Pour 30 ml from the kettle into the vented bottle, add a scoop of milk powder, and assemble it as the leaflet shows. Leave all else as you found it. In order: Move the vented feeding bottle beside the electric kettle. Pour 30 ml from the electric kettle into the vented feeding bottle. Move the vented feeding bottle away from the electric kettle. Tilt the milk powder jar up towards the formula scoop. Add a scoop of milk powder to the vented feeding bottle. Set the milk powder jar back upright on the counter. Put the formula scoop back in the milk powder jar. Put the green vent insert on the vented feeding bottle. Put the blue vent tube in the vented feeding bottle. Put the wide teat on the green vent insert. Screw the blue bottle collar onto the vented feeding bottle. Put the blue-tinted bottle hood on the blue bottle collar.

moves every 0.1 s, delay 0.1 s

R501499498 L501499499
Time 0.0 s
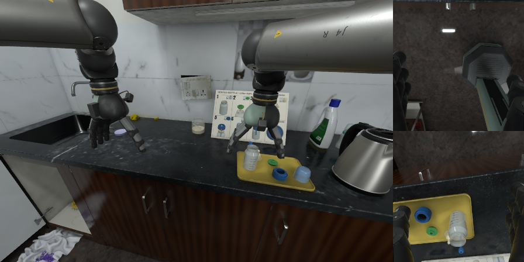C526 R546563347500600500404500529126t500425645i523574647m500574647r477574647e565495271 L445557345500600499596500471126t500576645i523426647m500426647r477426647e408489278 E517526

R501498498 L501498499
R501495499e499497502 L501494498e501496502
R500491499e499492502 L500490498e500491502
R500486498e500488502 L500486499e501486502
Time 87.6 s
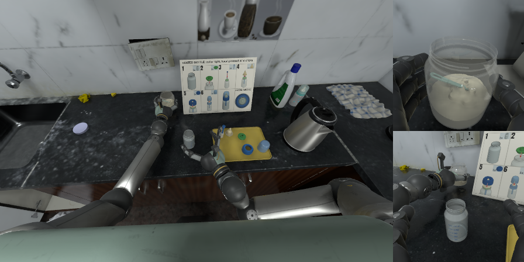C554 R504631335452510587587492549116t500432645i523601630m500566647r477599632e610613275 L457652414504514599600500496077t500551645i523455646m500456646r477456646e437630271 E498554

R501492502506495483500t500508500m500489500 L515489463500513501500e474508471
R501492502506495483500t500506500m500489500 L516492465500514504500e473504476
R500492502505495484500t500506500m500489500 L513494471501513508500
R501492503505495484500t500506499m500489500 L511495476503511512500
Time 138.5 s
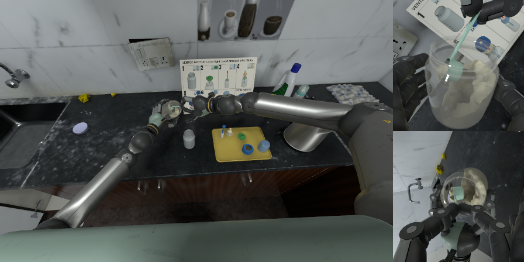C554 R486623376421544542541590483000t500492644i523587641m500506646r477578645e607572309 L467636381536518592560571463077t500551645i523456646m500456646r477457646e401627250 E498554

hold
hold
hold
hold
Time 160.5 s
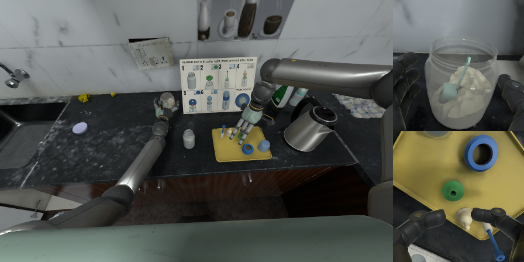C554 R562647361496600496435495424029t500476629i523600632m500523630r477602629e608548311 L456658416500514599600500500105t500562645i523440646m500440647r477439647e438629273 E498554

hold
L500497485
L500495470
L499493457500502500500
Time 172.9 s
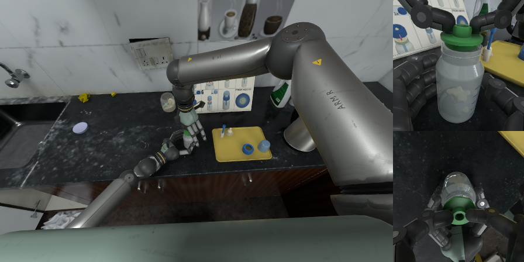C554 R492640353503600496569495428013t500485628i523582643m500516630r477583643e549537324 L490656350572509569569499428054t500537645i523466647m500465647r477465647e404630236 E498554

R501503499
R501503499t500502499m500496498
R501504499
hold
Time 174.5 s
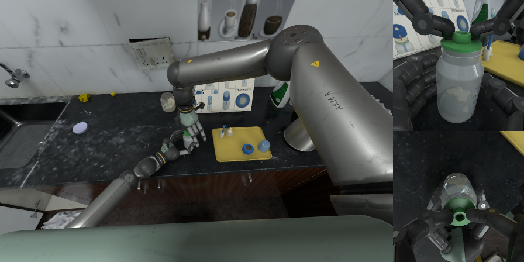C554 R492642353503600496569495428015t500484628i523582643m500517630r477583643e549538324 L490656350572509569569499428054t500537645i523466647m500465647r477465647e404630236 E498554

Rt500495500m500505500
Rt500493500i500509495m500506500r500509495
Ri500513492r500513492
Ri500513491m500502500r500513491
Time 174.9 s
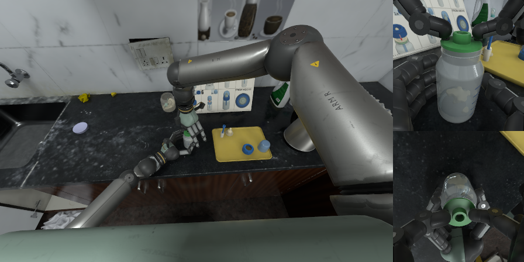C554 R492642353504600496569495428022t500481628i523584642m500520630r477584642e549538324 L490656350572509569569499428054t500537645i523466647m500465647r477465647e404630236 E498554

Rt500497500i500511492r500511492
Ri500509493r500508494
Rt500499501r500505495
hold
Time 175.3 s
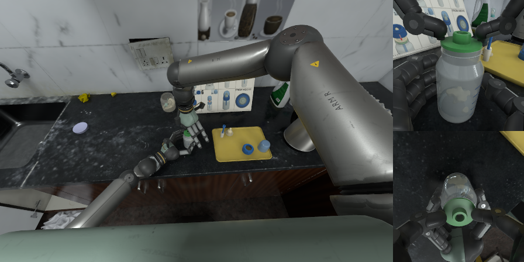C554 R492642353503600496569495428028t500476628i523600632m500523630r477600631e549538324 L490656350572509569569499428054t500537645i523466647m500465647r477465647e404630236 E498554

Ri500501499r500501498
Ri500501499r500502498
Rr500502498
R501495499
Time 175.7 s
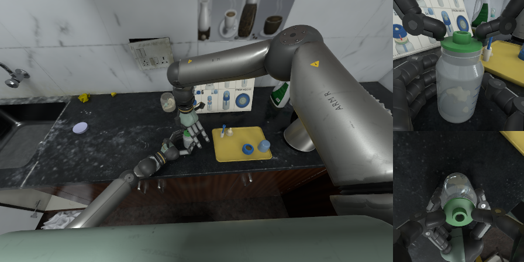C554 R492642353503600496569495428029t500476629i523601630m500523630r477598633e549538324 L490656350572509569569499428054t500537645i523466647m500465647r477465647e404630236 E498554

R501485499i500502498
R501477499r500502498
R501474499
R501478498
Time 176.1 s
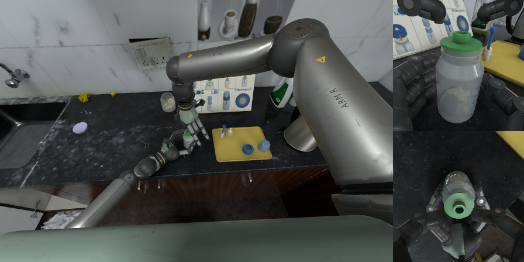C554 R492636353503600496569495427029t500476629i523601631m500523630r477597634e550535324 L490656350572509569569499428054t500537645i523466647m500465647r477465647e404630235 E498554

R501487499
hold
hold
hold
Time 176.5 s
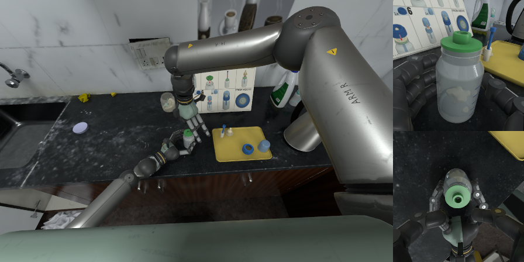C554 R492631353503600496569495428029t500476629i523601631m500523630r477595635e551532323 L490656351572509569569499428054t500537645i523466647m500465647r477465647e404630236 E498554

Rt500499501i500502498m500501501r500504497
Rt500490509i500496503m500510509r500499501
Rt500473517i500488509m500527517r500492505
Rt500460516i500480513m500542515r500482511
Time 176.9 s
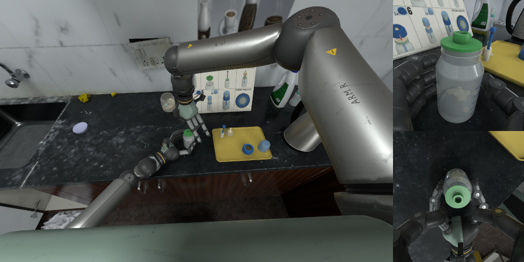C554 R492631353503600496569495428033t500474631i523600632m500525633r477596635e551532323 L490656350572509569569499428054t500537645i523466647m500465647r477465647e404630236 E498554

Rt500458508i500484509m500537508r500484509
Rt500472501m500522501r500486507
Rt500484497m500512498r500492503
Rt500494498
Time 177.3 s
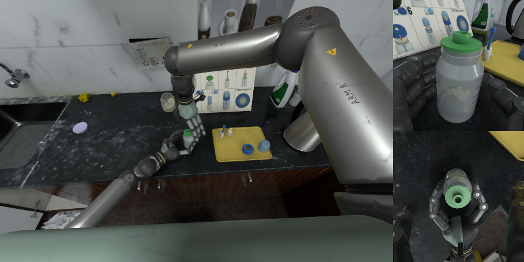C554 R492631353503600496569495428120t500430647i523576648m500568648r477579645e551532323 L490656350572509569569499428054t500537645i523466647m500465647r477465647e404630236 E498554

hold
R505499500t500501499i500497498m500498500r500497500
R515500502t500505500i500495498m500495500r500495500
R528500506501500501500t500507500i500493498m500493500r500493500
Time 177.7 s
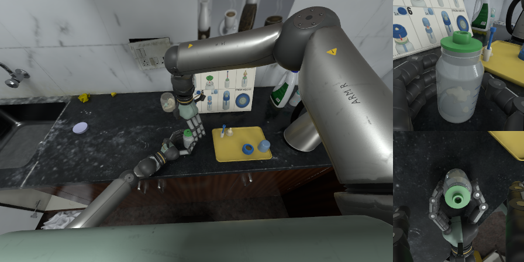C554 R494631353503600496569495428126t500426645i523571649m500572647r477572647e553531323 L490656350572509569569499428054t500537645i523466647m500465647r477465647e404630236 E498554

R541500509t500509500i500493498m500491500r500491500
R550500511501500501500t500510500i500492499m500490500r500490500
R551500510501500501500t500509500i500490500m500489500r500490500
R550500510502500501500t500507500i500490500m500489500r500490500
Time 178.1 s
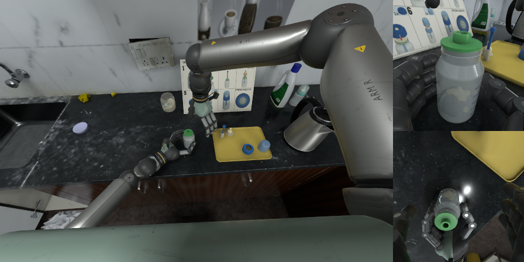C554 R509631357502600498569497428109t500435645i523563647m500562647r477563647e566531323 L490656350572509569569499428054t500537645i523466647m500465647r477465647e404630236 E498554

R549500511502500501500t500506500i500489500m500489500r500489500
R546500510501500501500t500506500i500489500m500489500r500489500e532497492
R537500508t500507500i500489500m500489500r500489500e522497493
R524499505t500508500i500489500m500489500r500489500
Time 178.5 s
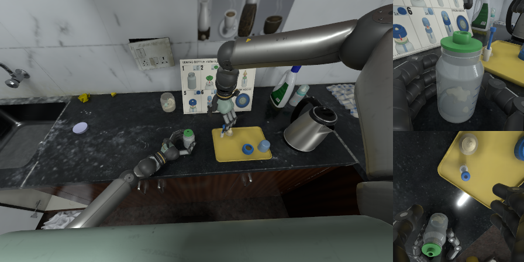C554 R530632362500600500569499428088t500443646i523550647m500549647r477550647e583530320 L490656350572509569569500428054t500537645i523466647m500465647r477465647e403630236 E498554

R510499502500500500500t500509500i500489500m500489500r500489500
R502499500t500509500i500488500m500488500r500489500
Rt500510499i500488500m500488500r500488500
Rt500510500i500488500m500488500r500488500
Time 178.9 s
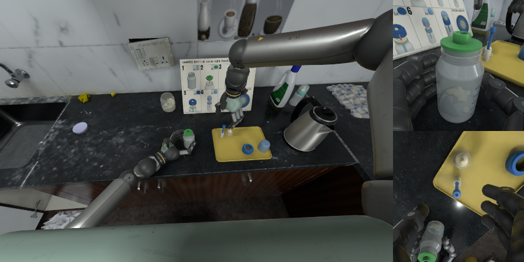C554 R536631364500600500569500428064t500452646i523535647m500534647r477536647e587529319 L490656350572509569569499428054t500537645i523466647m500465647r477465647e403630236 E498554

Rt500509500i500495500m500495500r500494500
Rt500510500i500495500m500495500r500495500
Rt500511500i500497500r500497500
Rt500512500
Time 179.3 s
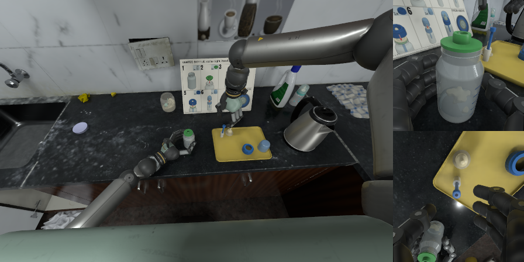C554 R536631364500600500569500428047t500461646i523528647m500526647r477528647e586529319 L490656350572509569569499428054t500537645i523466647m500465647r477465647e403630236 E498554

Rt500503499i500497499m500498499r500497499
Rt500502500i500499500m500500499r500499500
R500506500t500503500
R500515501t500504499i500499500m500499500r500499500
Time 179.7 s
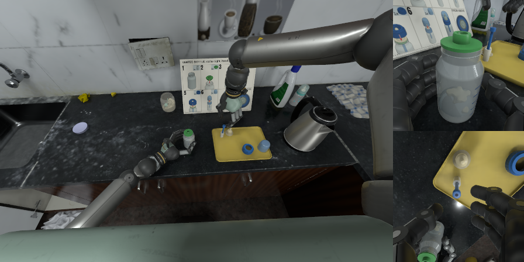C554 R536632364500600500569500428037t500469645i523524647m500524646r477524647e586530319 L490656350572509569569499428054t500537645i523466647m500465647r477465647e403630236 E498554

R500521501t500502500i500501500m500501501r500500499
R500523500t500502500i500501500r500500499
R500518499t500502500i500501500m500501500r500501500
R500512498
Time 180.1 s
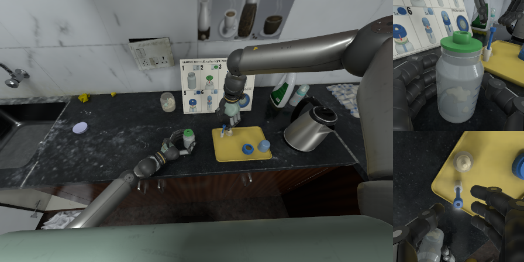C554 R536640365500600499569499428035t500472645i523525647m500525647r477524646e585534320 L490656350572509569569499428054t500537645i523466647m500465647r477465647e403630235 E498554

hold
R500501499
Rt500501500i500499500m500499500r500499500
Rt500505500i500495500m500496500r500496500
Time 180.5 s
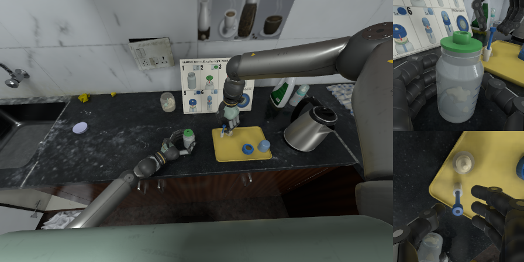C554 R536643365500600500569500428033t500474645i523525647m500525646r477525647e585536321 L490656350572509569569500428054t500537645i523466647m500465647r477465647e403630235 E498554

Rm500495500r500495500
Rt500505500i500495500r500495500
Rt500505500i500495500m500495500r500495500
Rt500505500i500495500m500495500r500495500
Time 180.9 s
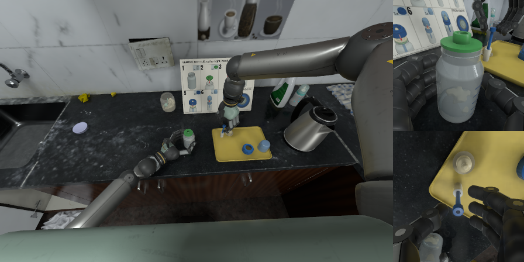C554 R536643365500600500569500428024t500478645i523520647m500520646r477520647e585536321 L490656350572509569569500428054t500537645i523466647m500465647r477465647e403630236 E498554

Rt500505500i500495500r500495500
Rt500505500i500495500m500495500r500495500
Rt500505500i500495500m500495500r500495500
Rt500505500i500495500m500495500r500495500
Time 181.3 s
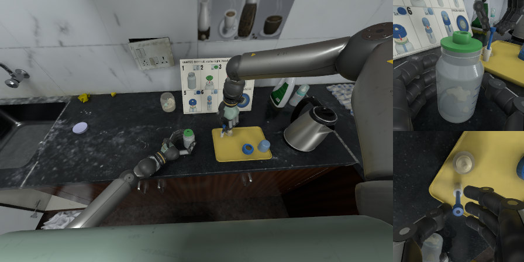C554 R536643365500600500569500428015t500483645i523515647m500516646r477515647e585536321 L490656350572509569569499428054t500537645i523466647m500465647r477465647e403630236 E498554

Rt500501500i500494500m500499500r500495500
Ri500494500m500500499r500495500
Ri500494500r500495500
Ri500495500r500495500
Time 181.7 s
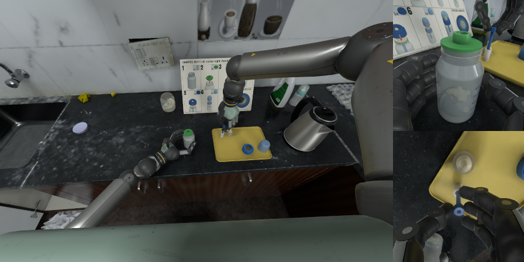C554 R536643365500600500569500428012t500485645i523509647m500515647r477510647e585536321 L490656350572509569569500428054t500537645i523466647m500465647r477465647e403630236 E498554

Rt500504499i500499500m500498500r500500499
Rt500506498i500499499m500497500r500500499
Rt500505498
Rm500495499r500499500
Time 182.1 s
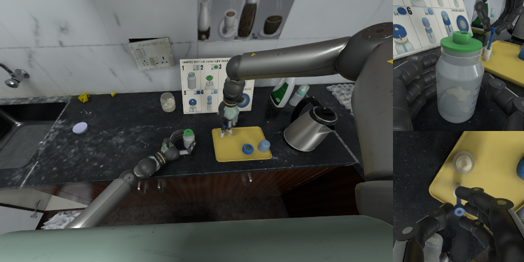C554 R536643365500600500569500428011t500486645i523505647m500515647r477507646e585536321 L490656350572509569569500428054t500537645i523466647m500465647r477465647e403630236 E498554

hold
Rm500494498
hold
R500498499t500504499
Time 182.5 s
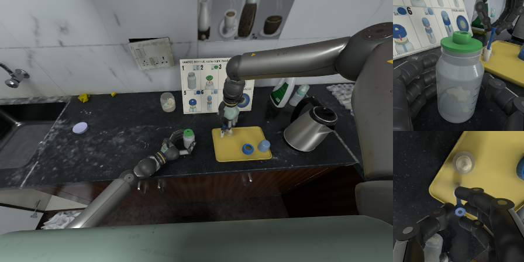C554 R536643365500600500569500428011t500487645i523505646m500515647r477506646e585536321 L490656350572509569569500428054t500537645i523466647m500465647r477465647e403630236 E498554

R500488499
R499475499i500499500
R490464496
R480459493t500505498m500494498
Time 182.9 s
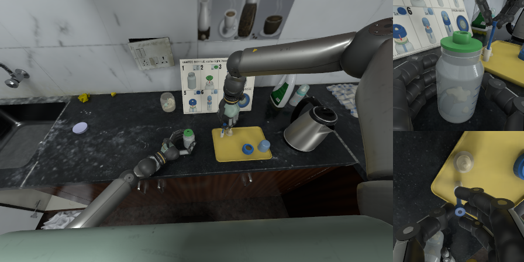C554 R536636365500600500569500428010t500487645i523504646m500515647r477506646e585531320 L490656350572509569569499428054t500537645i523466647m500465647r477465647e403630235 E498554

R469460491i500499499r500499499
R462465489t500506498m500493498e474481501
R456469487e469482501
R453474486r500499500
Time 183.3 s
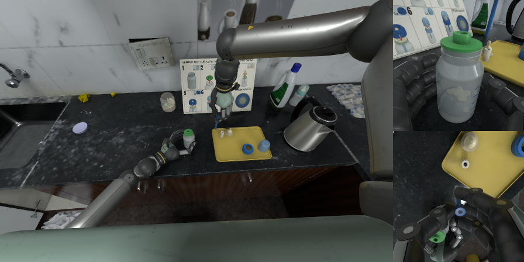C554 R524622361500600500569500428010t500487645i523503645m500515647r477505645e579524319 L490656350572509569569500428054t500537645i523466647m500465647r477465647e403630236 E498554

R451483486m500492497
R449489485e458493501
R456495486i500499500e460491498
R466497490e468494497
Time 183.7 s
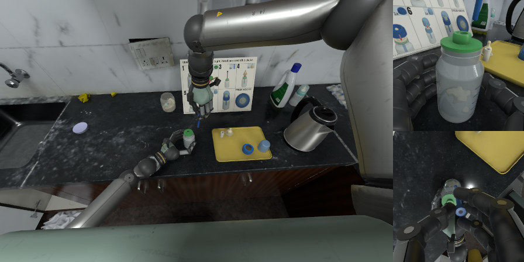C554 R502613355500600500569500428010t500488645i523503645m500515647r477504645e563520320 L490656350572509569569499428054t500537645i523466647m500465647r477465647e403630236 E498554

R480498494t500506498m500491497
hold
hold
Rr500499500
